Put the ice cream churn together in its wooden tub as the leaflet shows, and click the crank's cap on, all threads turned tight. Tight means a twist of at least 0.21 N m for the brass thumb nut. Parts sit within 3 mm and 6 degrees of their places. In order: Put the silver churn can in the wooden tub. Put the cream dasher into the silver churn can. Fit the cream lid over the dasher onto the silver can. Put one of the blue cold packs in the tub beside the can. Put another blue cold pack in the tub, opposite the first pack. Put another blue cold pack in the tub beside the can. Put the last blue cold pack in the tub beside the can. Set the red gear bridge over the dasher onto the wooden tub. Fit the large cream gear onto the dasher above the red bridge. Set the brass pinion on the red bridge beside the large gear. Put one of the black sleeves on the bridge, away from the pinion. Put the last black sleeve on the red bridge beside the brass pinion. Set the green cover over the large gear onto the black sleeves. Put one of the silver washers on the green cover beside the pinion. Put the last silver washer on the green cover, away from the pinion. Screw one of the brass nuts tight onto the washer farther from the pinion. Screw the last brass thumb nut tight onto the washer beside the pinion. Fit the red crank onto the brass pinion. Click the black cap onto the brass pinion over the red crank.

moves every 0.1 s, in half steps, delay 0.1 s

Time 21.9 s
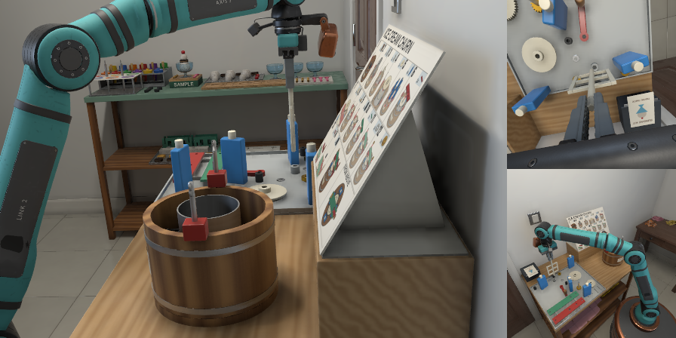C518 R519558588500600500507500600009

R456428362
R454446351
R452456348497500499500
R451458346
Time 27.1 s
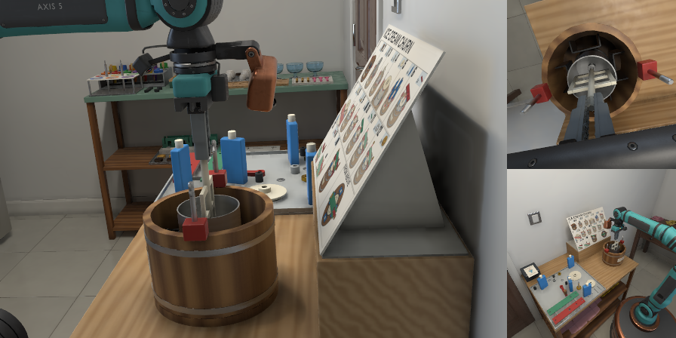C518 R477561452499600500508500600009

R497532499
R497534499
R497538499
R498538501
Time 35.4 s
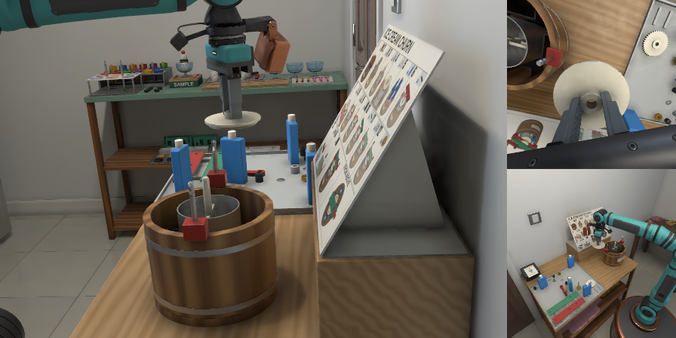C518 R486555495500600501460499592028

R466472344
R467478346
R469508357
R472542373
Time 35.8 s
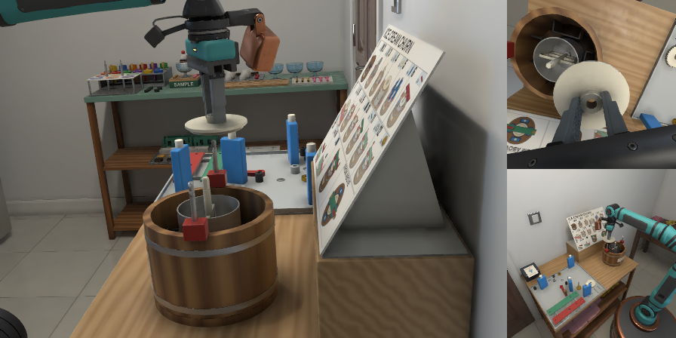C518 R481551470500600501460499592028

R480570412
R488578451
R496558481
hold
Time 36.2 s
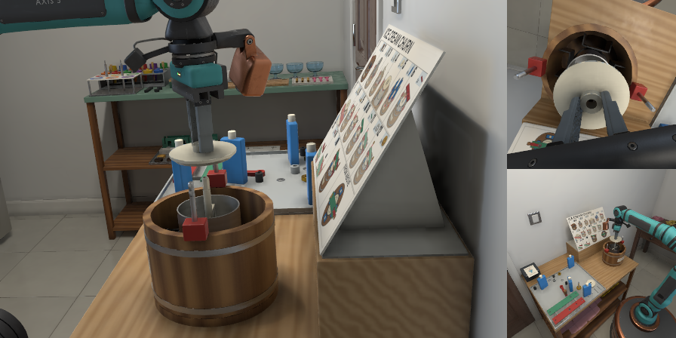C518 R477559453500600500460500592028

hold
R498500501
hold
hold
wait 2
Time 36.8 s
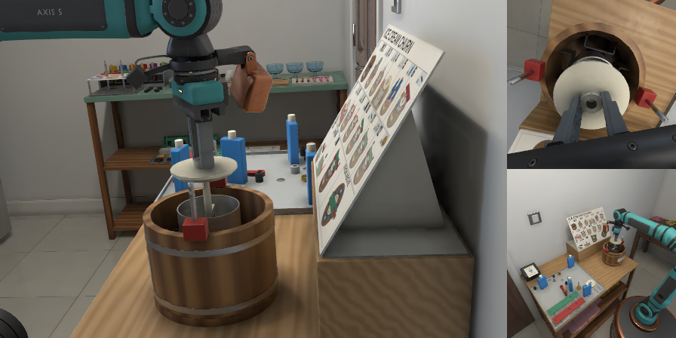C518 R477563452500600500460500592028

R498498501
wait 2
R498506501
R498516501
R498530501
R498538501
R498538501501500497500
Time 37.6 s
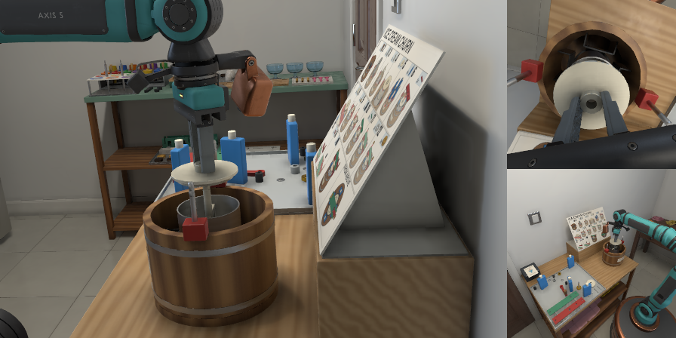C518 R477566452500600500460500592028

R498530501
R497516499
R497506499500500500500
hold
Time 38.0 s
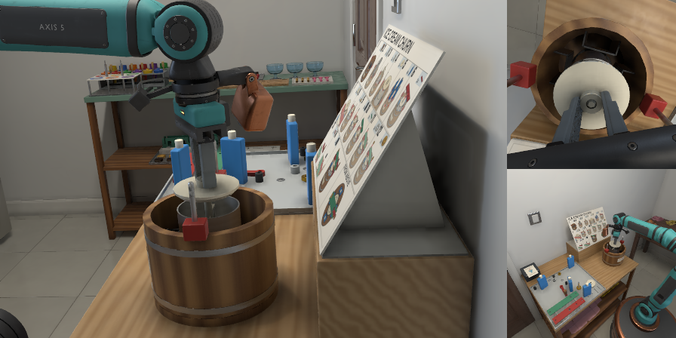C518 R477572452501600500460500592028

R498498501
hold
hold
R498514501
R497528499
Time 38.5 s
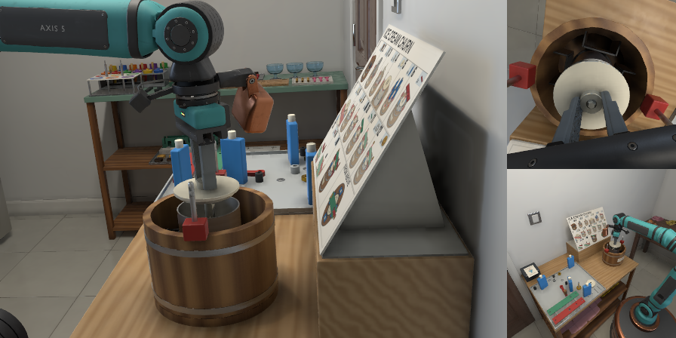C518 R477572452500600500460500592028

R497534499
R497528499
R498520501
R498516501
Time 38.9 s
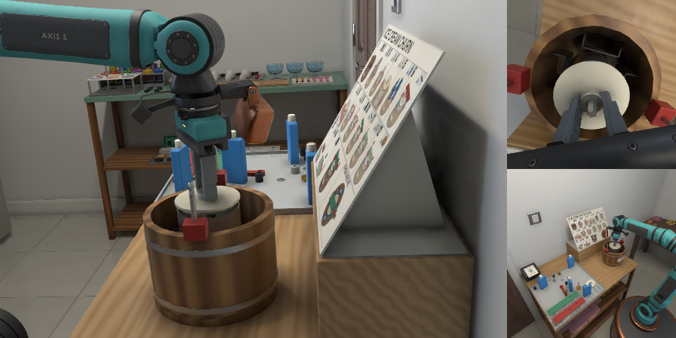C518 R477577452500600500460500592028

R498510501
hold
hold
R498500501500500500516
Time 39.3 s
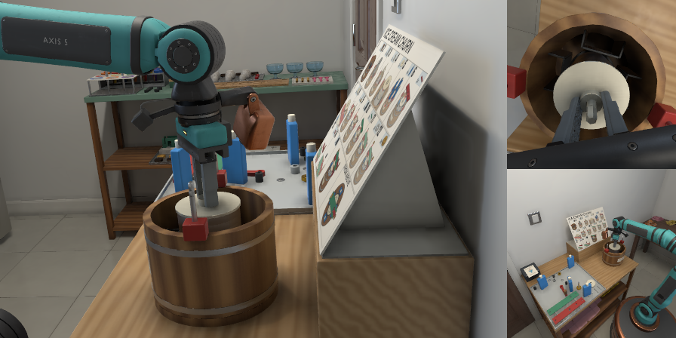C518 R477579452500600500460500592028

hold
hold
hold
R498490501
R499460503
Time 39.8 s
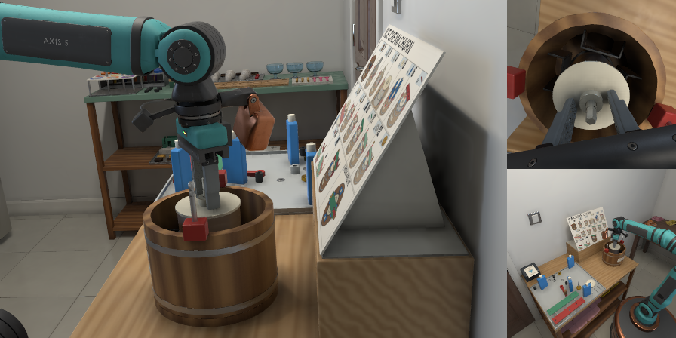C518 R477579452500600500460500592044

R503422510
R516390532501504497500
R530382561502510496500
R550406596501516495500
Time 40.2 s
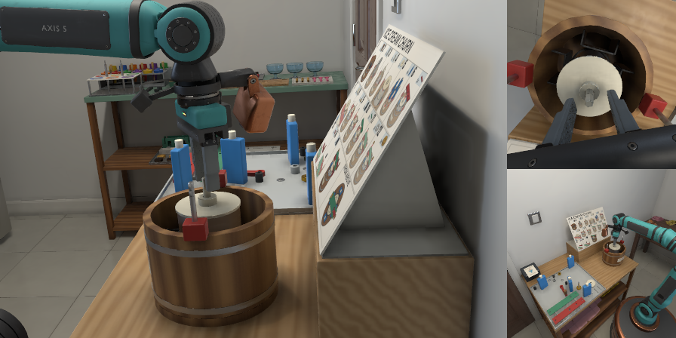C518 R478570454501600500460500592044

R566438624501518495500
R576470641503520494500
R580488648503522494500
R578496649504522491500
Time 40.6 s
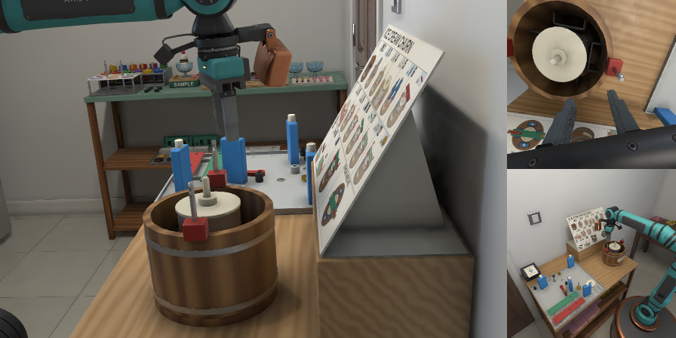C518 R488557471504600500469501595044

R578498649502522492500
R578498649504522491500
R581500650504522491500
R579500651504522491500
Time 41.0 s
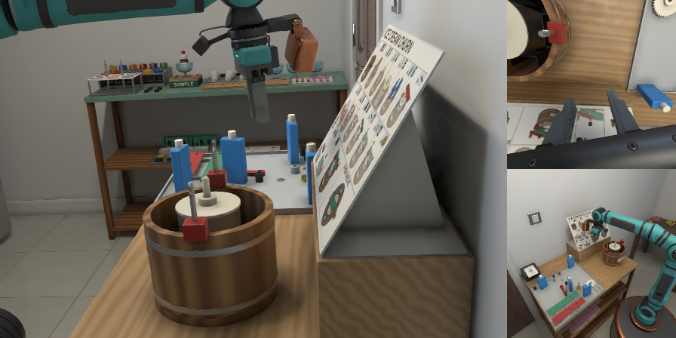C518 R502556496508600501481501598044

R578500649501522490500
R580506648501522490500
R577518643501522490500
R569550629502518492500
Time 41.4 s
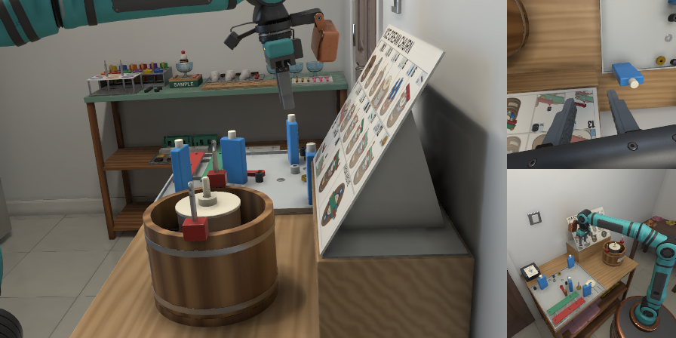C518 R515557520513599500494501600044

R557580608501516495500
R537602573502510496500
R521598541501506497500
R506568515
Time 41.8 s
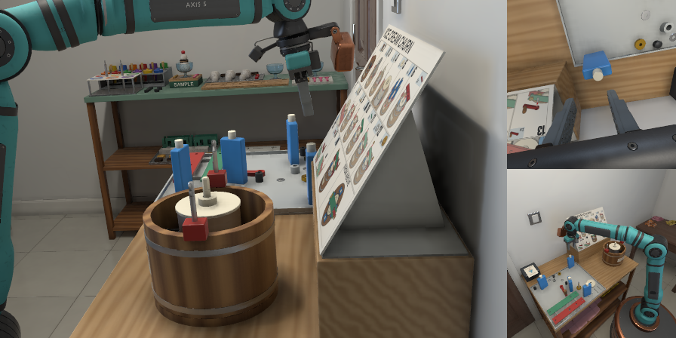C518 R526568540516599499504501600044

hold
hold
hold
hold
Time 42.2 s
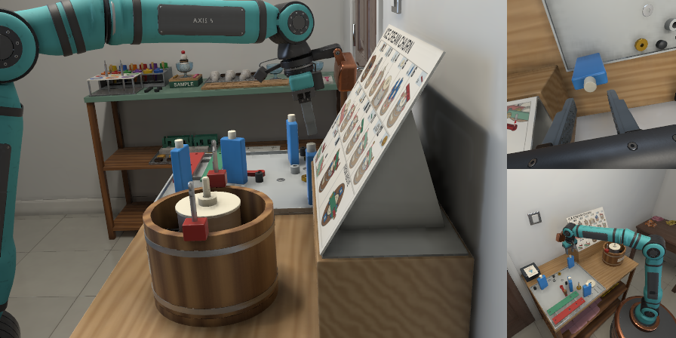C518 R527577542517599499505500600044

hold
hold
hold
R498496497
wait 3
R497498499
hold
R497508499500500500492
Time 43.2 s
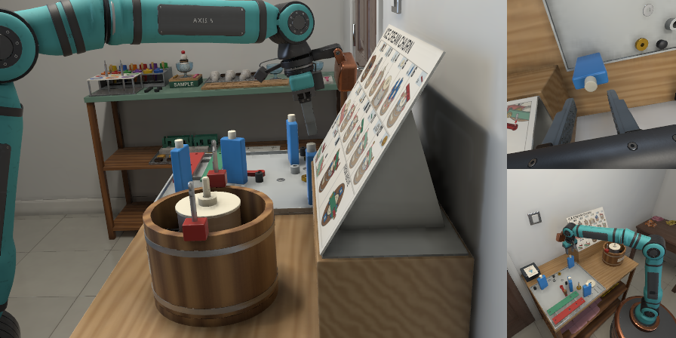C518 R527577541517599499505500600044

R496526500
R496542500
R496548500
R497538499
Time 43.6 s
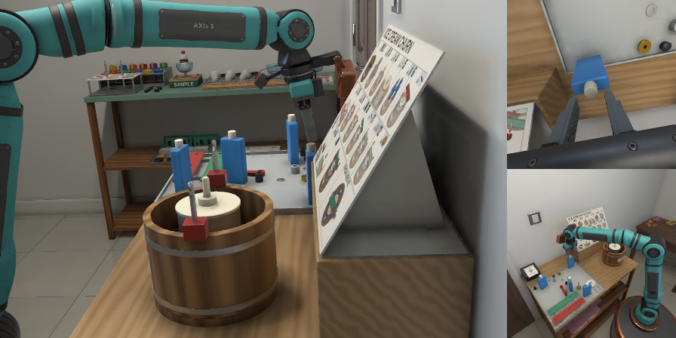C518 R527582542517599499505500600036

R497528499
R497516499
hold
hold
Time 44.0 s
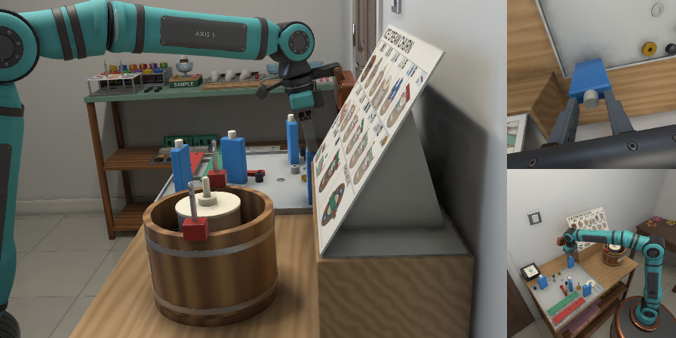C518 R527587542517599499505500600036

R499498498
hold
hold
R497496499502500499464
hold
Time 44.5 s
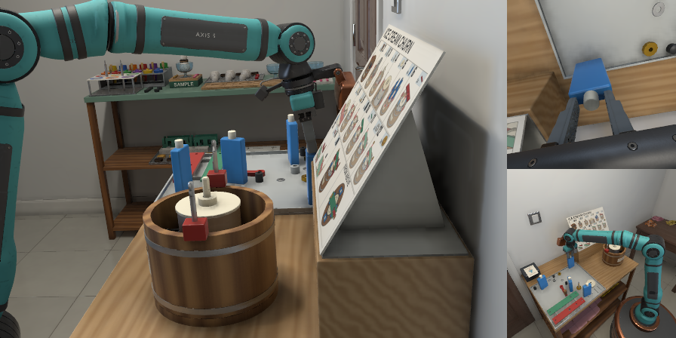C518 R527587542517599499505500600036

hold
hold
R496478498
R496444498
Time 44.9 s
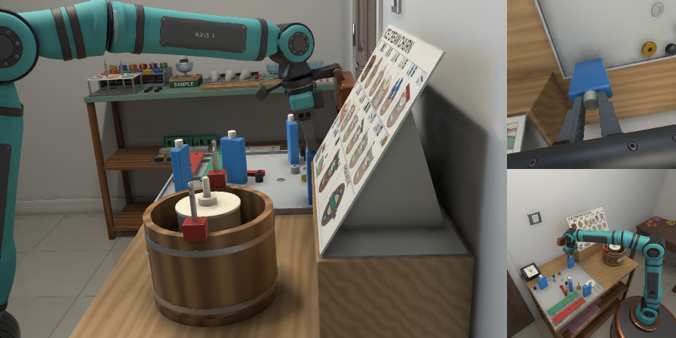C518 R527587542517598499505500600019

R492402491
R486368483
R476352470
R464348456
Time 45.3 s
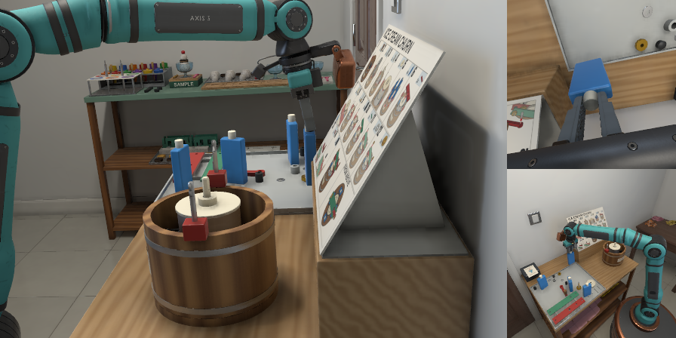C518 R526572540517599499505500600019

R452356440
R441368425
R431384411
R422400399500502500500
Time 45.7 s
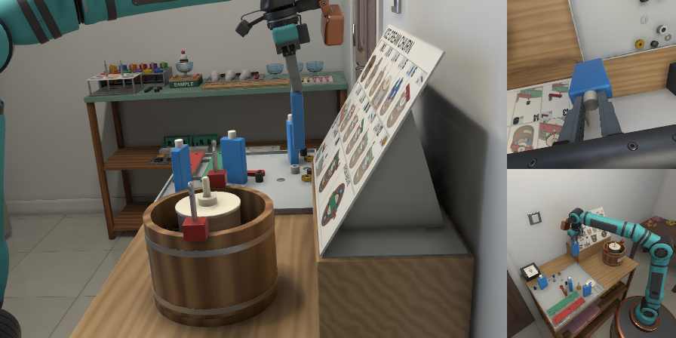C518 R518549530517598500505500600019

R414418390
R410432383
R407442378497502499500
R405448377
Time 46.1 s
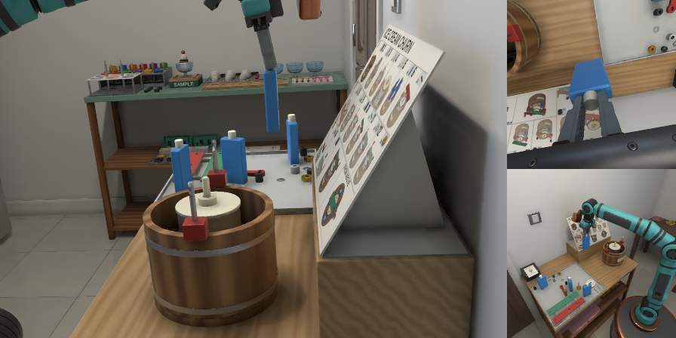C518 R505536512517598500505499600019

R405452377
R405452377500502500500
R405452374
R405452374
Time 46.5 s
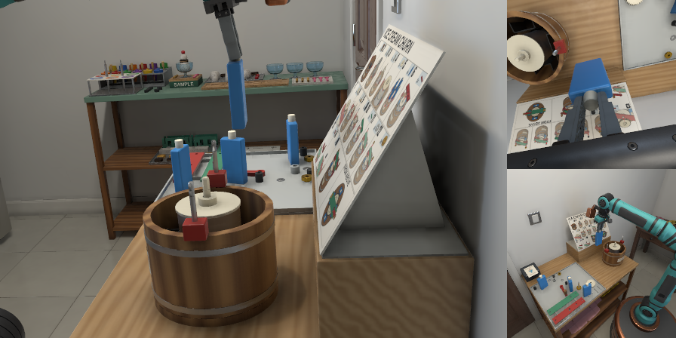C518 R489528492518598499506500600019

R404458375
R404468375498502501500
R405494377
R409528381
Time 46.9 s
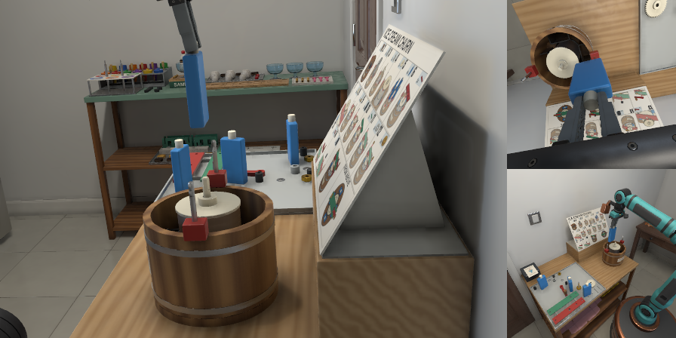C518 R473521471517598499507499600019

R424570398
R443606424
R463620452
R480614477
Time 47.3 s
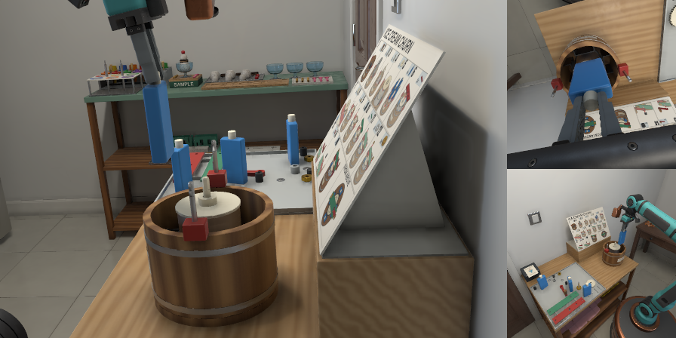C518 R461533456517598499508500600019

R490584490
hold
R497516499
hold
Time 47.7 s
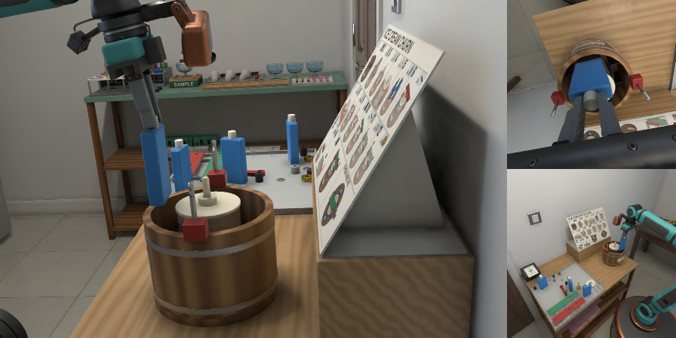C518 R459547453517599499508500600019

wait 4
R499498503
hold
hold
hold
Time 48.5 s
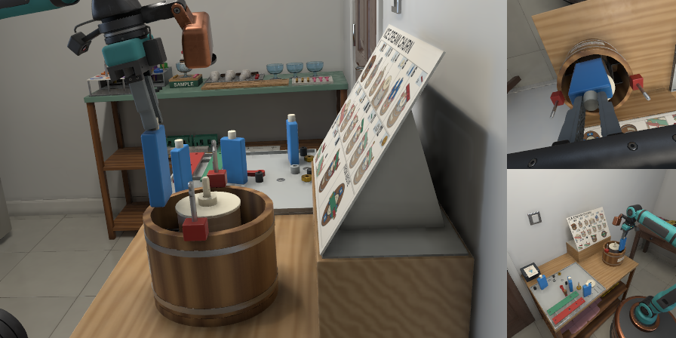C518 R459547454517599499508500600019

R498506501501502497500
R498516501
R498522501
R498524501
R498534501
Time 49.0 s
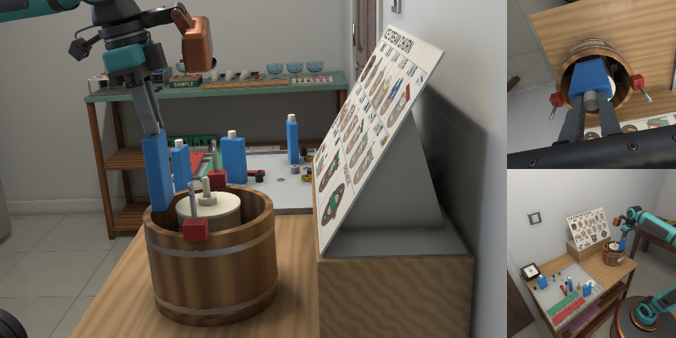C518 R459549454518598499508500600019

R497546502
R496558500
R496564500
R496556500
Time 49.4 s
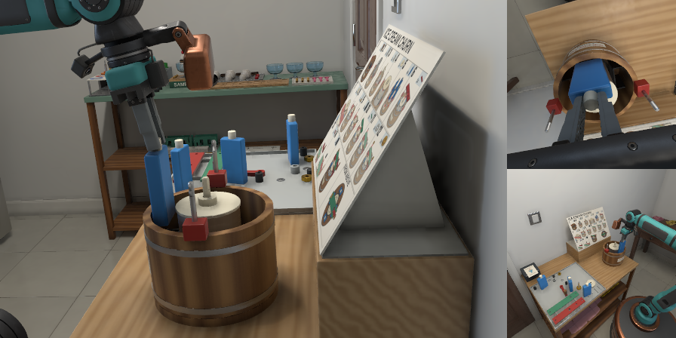C518 R459557454518598499508500600019

R497540502
R497520502
hold
hold
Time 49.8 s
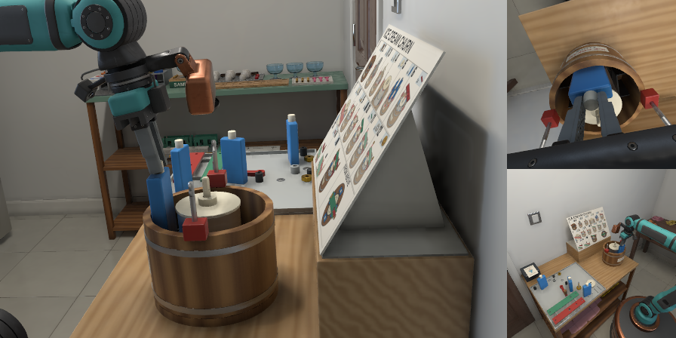C518 R459565454518598499508500600019

hold
R498520501
R500544500
R500566500
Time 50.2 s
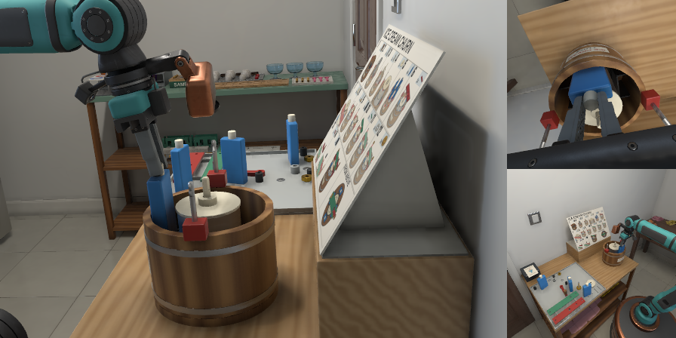C518 R459567454518598499508500600019

R500570500
R498568501
R498564501
R498550501
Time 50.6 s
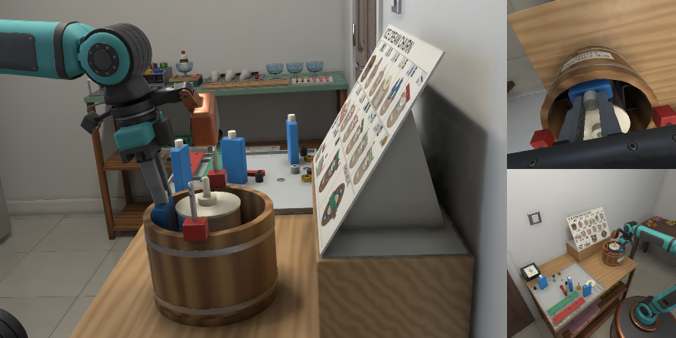C518 R459579454518598499508500600019

R498538501
hold
hold
hold
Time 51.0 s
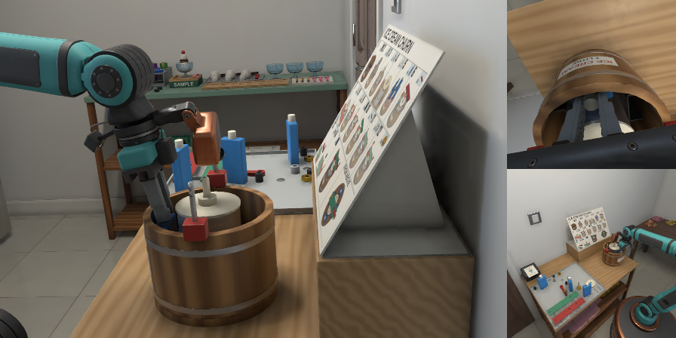C518 R459585454518598499508500600019

R499500498500500500517
hold
hold
R498498501
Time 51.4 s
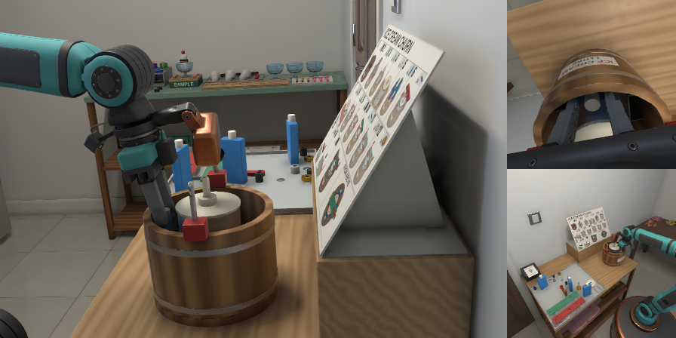C518 R459585454518598499508500600036

R498490501
R500460504
R503426514
R515404547
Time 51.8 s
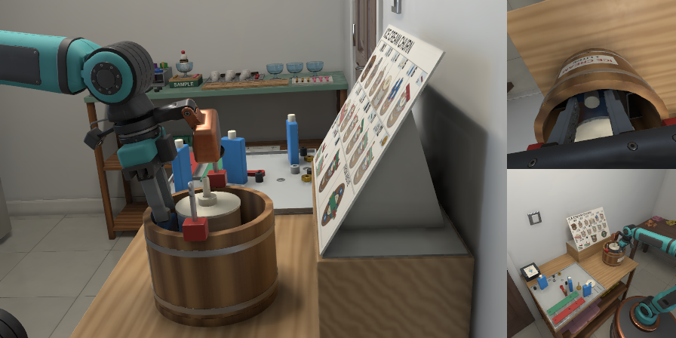C518 R460582454518598499508500600036

R527406584499498503500
R542436619500496504500
R551470641501496506500
R556496655501496506500
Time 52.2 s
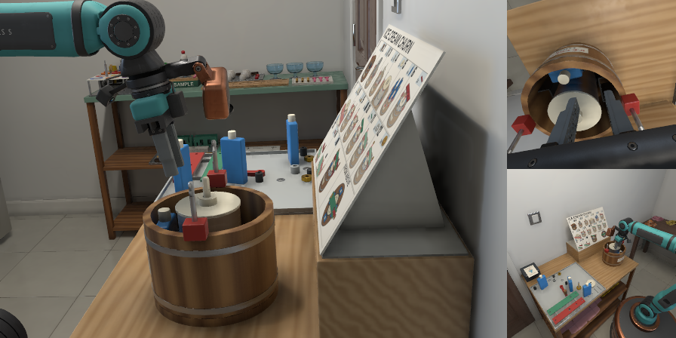C518 R465569467517599498507500600036

R556508659500496504500
R556510659500496504500
R556510659502494503500
R556510659503494505500
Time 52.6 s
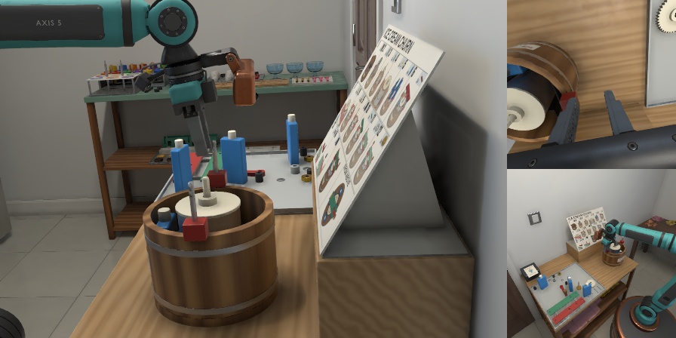C518 R475569493514599498505501600036

R556510659503494505500
R556510659503496505500
R556510659502496503500
R555510657502496503500
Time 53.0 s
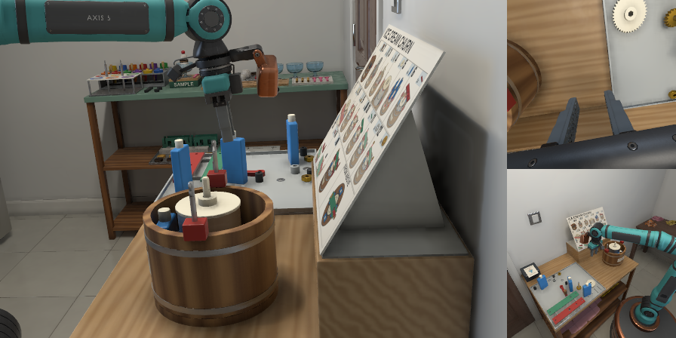C518 R485571519511599499502501600036

R555510657500496504500
R557508656501496506500
R557510656501496506500
R557510656503494505500
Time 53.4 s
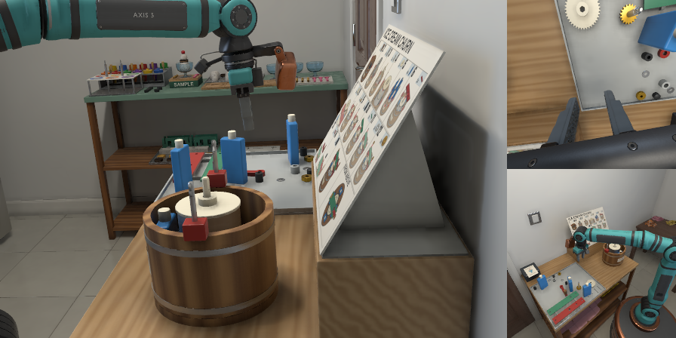C518 R495573545508600499500501600036

R554510656502494503500
R556508655502496503500
R557508656500496504500
R556508655501496506500
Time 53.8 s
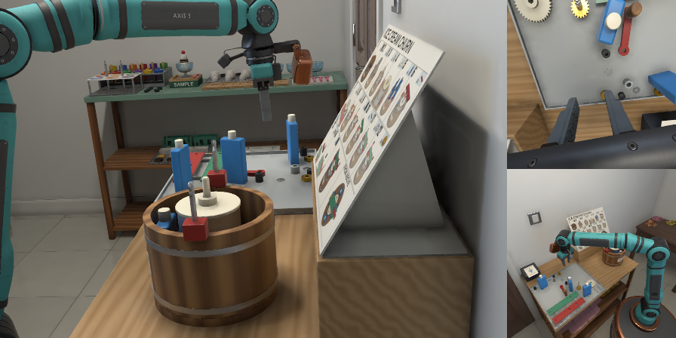C518 R505575571505600500497501600036

R554508656501496506500
R555508653501496506500
R553508649500496504500
R546506630
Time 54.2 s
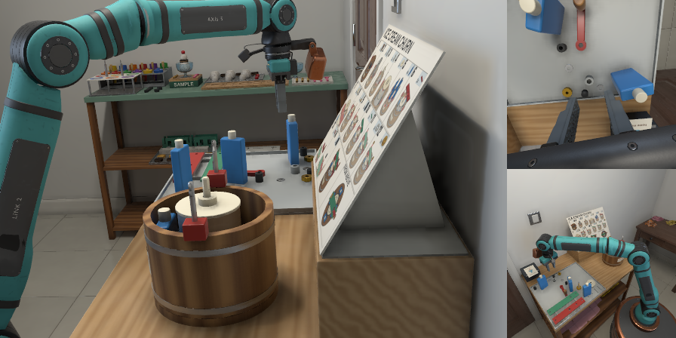C518 R514576597502600500495501600036

R536504604501496502500
R521500562
hold
hold
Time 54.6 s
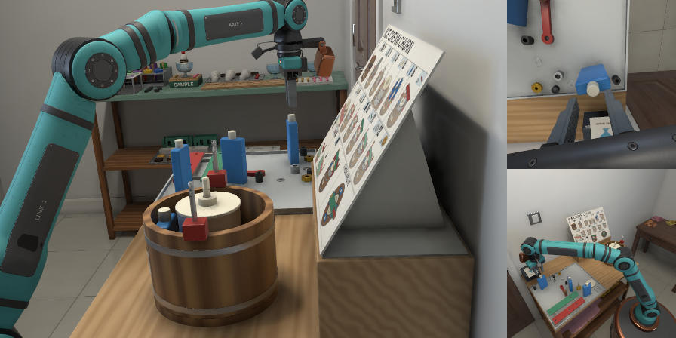C518 R521577614500600499493501600036

hold
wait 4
R498496497
hold
hold
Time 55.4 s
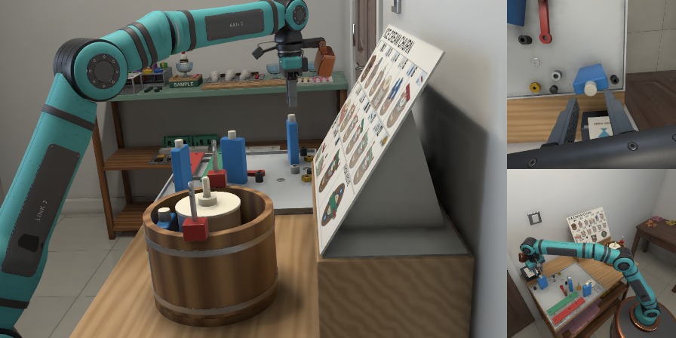C518 R521577614500600500493500600036

hold
hold
R497516499
R497534499
R497546499
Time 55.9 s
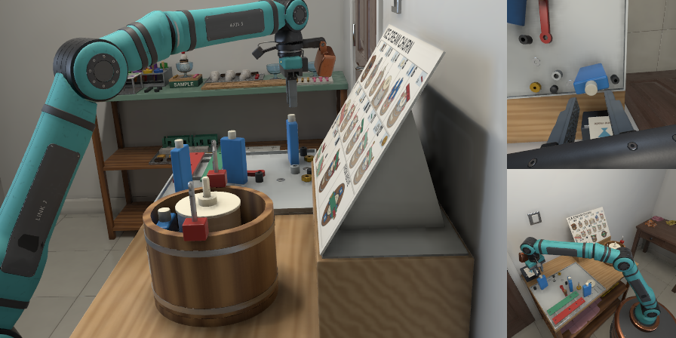C518 R521578614500600500493500600036

R497544499
R496534498
R497522499
R497512499
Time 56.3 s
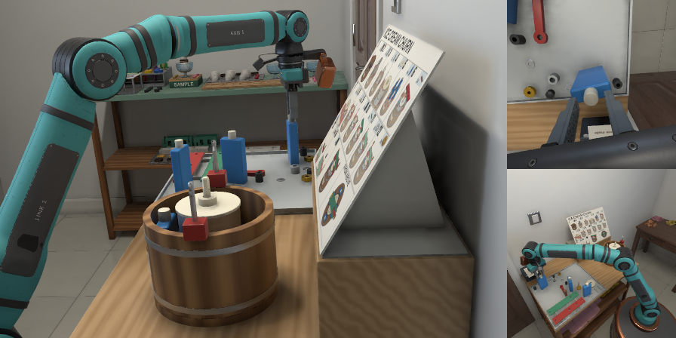C518 R521586614500600500493500600036

hold
R497498499
hold
hold
hold
